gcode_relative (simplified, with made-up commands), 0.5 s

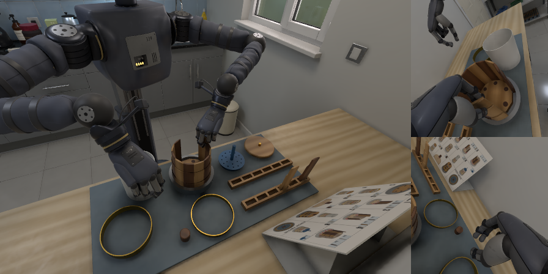R 519 -273 1101, 0 0 -100, 99 17 0, 18, tips 15 31 125, 24 63 126, 6 64 125, -10 40 66, -21 40 59. L 449 -5 1036, -3 -3 -100, -24 97 -2, 2, tips 15 -37 125, 24 -54 126, 7 -55 125, -10 -43 56, -22 -42 51. Base. Camera 802 -388 1530, -50 55 -67, 72 70 5

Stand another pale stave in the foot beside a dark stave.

T2 G91 G1 X0.1 Y-0.5 Z-13.2 A0.0 B0.0 C-0.5 S0.0
